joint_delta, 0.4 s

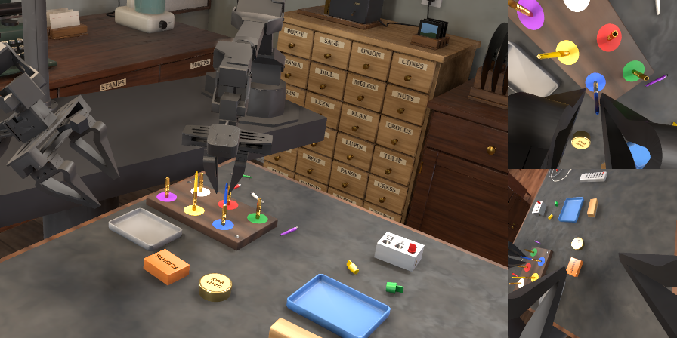R joints 20 9 98 29 40 147, 514 -234 202, 42 49 -77, 63 -77 -15, 66. L joints 48 45 52 0 81 3, 433 49 89, 3 -3 -100, 71 70 0, 20. Camera 1185 -601 597, -65 63 -42, 65 75 10

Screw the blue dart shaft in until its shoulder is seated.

L500527443496557956500
